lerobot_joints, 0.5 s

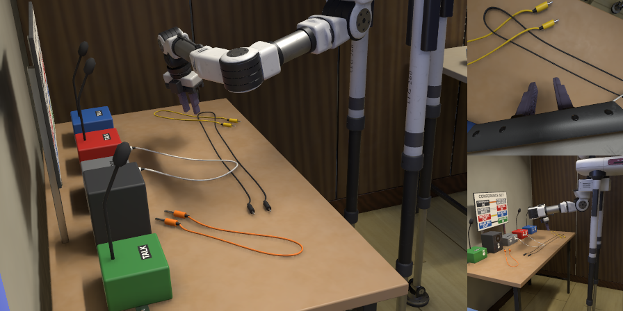R joints -26 80 91 108 -93 -86 64, 618 -254 97, -20 -13 -97, -57 82 1, 30. Torso joints 649. Base. Camera 983 1431 703, -25 -88 -41, -95 30 -5
{"j1.pos": -26.2, "j2.pos": 80.4, "j3.pos": 91.2, "j4.pos": 107.6, "j5.pos": -93.0, "j6.pos": -86.3, "j7.pos": 63.9, "grip.pos": 27, "t1.pos": 649.0, "forward.pos": 0.0, "left.pos": 0.0, "turn_left.pos": 0.0}

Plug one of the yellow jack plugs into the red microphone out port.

{"j1.pos": -15.3, "j2.pos": 81.6, "j3.pos": 92.9, "j4.pos": 109.4, "j5.pos": -95.3, "j6.pos": -94.4, "j7.pos": 102.8, "grip.pos": 27, "t1.pos": 647.6, "forward.pos": 0.0, "left.pos": 0.0, "turn_left.pos": 0.0}
